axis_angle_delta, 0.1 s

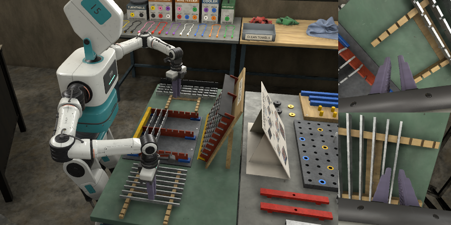R 416 -455 57, 0 0 -100, -8 -100 0, 18. L 426 299 95, 0 0 -100, 55 84 0, 18. Base. Camera 643 -1403 1082, -13 83 -54, 99 14 -2

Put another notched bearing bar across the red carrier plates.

right position: 0.0 0.0 0.0
left position: 0.8 4.0 0.0; rotation: 0.06 0.00 1.00 9.0
base: 0.0 0.0 0.0
